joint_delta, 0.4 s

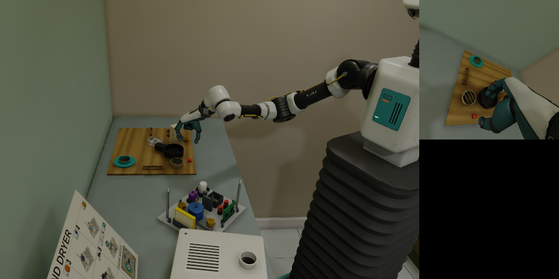R joints 8 47 99 18 -82 54, 447 -540 131, 0 0 -100, 65 -76 0, 50, tips 15 14 125, 24 79 125, 6 79 125, -10 40 66, -21 39 59. Torso joints 433. Base. Camera 1013 452 761, -49 -73 -48, -85 52 8

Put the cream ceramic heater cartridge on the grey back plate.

R572538321491506580501t500500500i500501500m500500500r500500500l500500500 B500500500
